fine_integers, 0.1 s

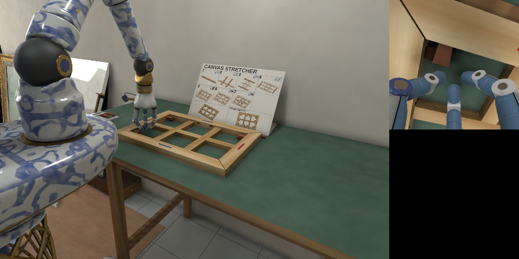R 436 60 39, -1 0 -100, 98 -22 -1, 15, tips 0 -21 147, 16 9 147, -7 4 147. Base. Camera -218 -581 404, 79 49 -38, 54 -84 3
43632,5967,3857,-24460,-19629,81,1540,0,-2072,14665,1624,921,14688,-681,360,14695,0,0,0

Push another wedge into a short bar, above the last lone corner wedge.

43743,5619,4524,-24463,-19614,96,1566,0,-2124,14680,1625,910,14682,-666,360,14696,1,-6,-2
